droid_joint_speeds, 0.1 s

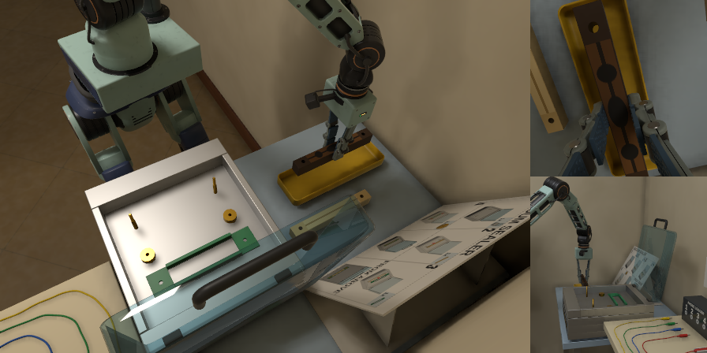R joints -10 44 29 95 -26 48 -32, 482 272 106, -1 0 -100, -99 15 1, 25. Torso joints 364. Base. Camera 820 -252 805, -43 39 -81, 63 77 4

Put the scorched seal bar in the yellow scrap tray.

[0.00, 0.00, 0.00, 0.00, 0.00, 0.00, 0.00, 1.00, 0.000, 0.000, 0.000, 0.00]
